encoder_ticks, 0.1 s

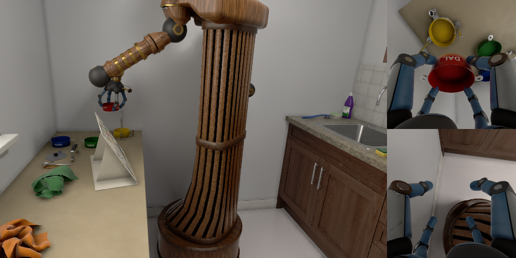R joints -55 -41 5 96 4 -89 -48, 39 -341 651, -37 -42 -83, -20 90 -38, 126, tips 0 -73 179, 73 0 179, 0 73 179, -73 0 179. L joints 55 58 -97 115 43 -94 34, 636 210 1029, 24 9 -97, -89 42 -18, 105, tips 0 62 178, 62 0 178, 1 -63 178, -63 0 178. Torso joints 541. Base. Camera -817 1411 1447, 52 -80 -30, -83 -55 5
1426,1582,2103,3141,2090,1030,1498,126,0,-73,179,73,0,179,0,73,179,-73,0,179,2674,2703,939,3352,2538,976,2437,105,0,62,178,62,0,178,1,-63,178,-63,0,178,541,0,0,2048

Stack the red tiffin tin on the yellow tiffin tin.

1426,1582,2103,3140,2090,1030,1498,126,0,-73,179,72,0,179,0,73,179,-73,0,179,2635,2673,944,3394,2514,892,2578,91,0,40,173,33,0,170,-1,-32,170,-32,0,170,541,0,0,2048
